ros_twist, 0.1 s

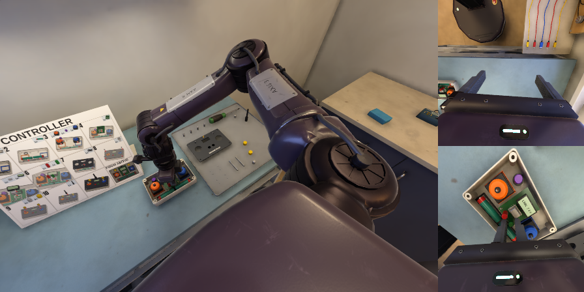R 451 -156 41, 0 0 -100, 77 -64 0, 17. L 337 279 232, 0 0 -100, 24 97 0, 110. Base. Head -46 52. Camera 108 -53 650, 43 -45 -78, -72 -70 0

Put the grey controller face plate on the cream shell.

right_twist: {linear: {x: 0.001, y: -0.001, z: 0.047}, angular: {x: 0.00, y: 0.00, z: 0.00}}
right_gripper: {position: 0.017}
left_twist: {linear: {x: 0.000, y: 0.000, z: 0.000}, angular: {x: 0.00, y: 0.00, z: 0.00}}
left_gripper: {position: 0.110}
cmd_vel: {linear: {x: 0.000, y: 0.000}, angular: {z: 0.00}}
head: {pan: 0.00, tilt: 0.00}
